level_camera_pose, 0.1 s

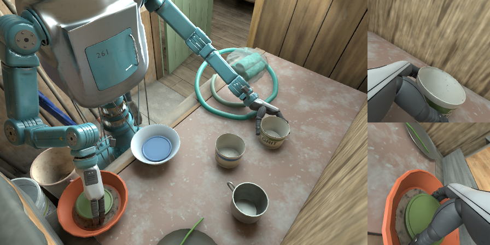R -274 725 308, -22 97 -9, 39 0 -92, 96, tips 15 -11 123, 21 109 122, 4 106 125. L 331 708 572, 2 42 -91, -100 -1 -3, 91, tips 14 6 124, 21 -103 125, 4 -98 126. Camera 1546, 0 75 66, 100 0 0
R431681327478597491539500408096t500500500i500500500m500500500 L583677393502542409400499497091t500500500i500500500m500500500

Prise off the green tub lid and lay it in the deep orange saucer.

R431681327478597491539500408089t500520504i498490503m501491501 L583677393502542409400499497076t502468501i499514503m500513500
